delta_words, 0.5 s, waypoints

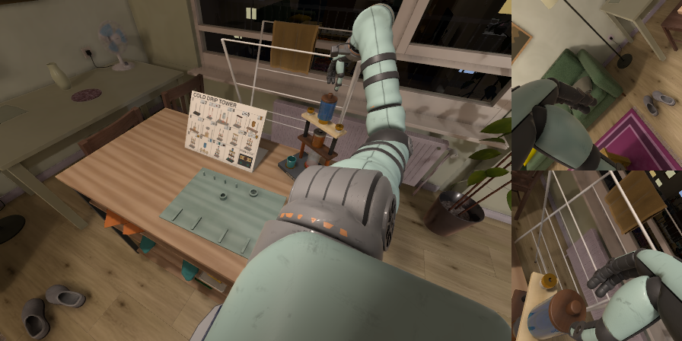R 254 289 669, 1 100 0, -5 0 100, 39, tips 12 14 104, 20 65 105, 6 65 105. L -562 172 -152, 0 100 0, 89 0 -45, 81, tips 13 10 103, 18 -89 104, 3 -90 105. Base. Head -63 46. Camera 699, 0 72 69, 100 0 0

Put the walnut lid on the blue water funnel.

R left 16 up 32 near 54 tipaway 0 open 1t500500500i500500500m500500500 L near 1 tipaway 0 B500500500 E501500
